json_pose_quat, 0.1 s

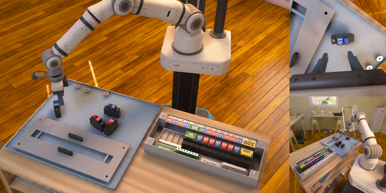R 484 -535 908, 0 0 -100, -92 -39 0, 52. Base. Camera 1563 72 2003, -72 -14 -68, -18 98 -2
{"arm": {"position": [0.484, -0.535, 0.908], "rotation": [0.001, -0.832, 0.554, 0.002], "gripper": 0.052}, "base": [0.000, 0.000, 0.000]}

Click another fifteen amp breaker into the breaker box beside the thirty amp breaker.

{"arm": {"position": [0.479, -0.565, 0.902], "rotation": [0.001, -0.834, 0.552, 0.002]}}
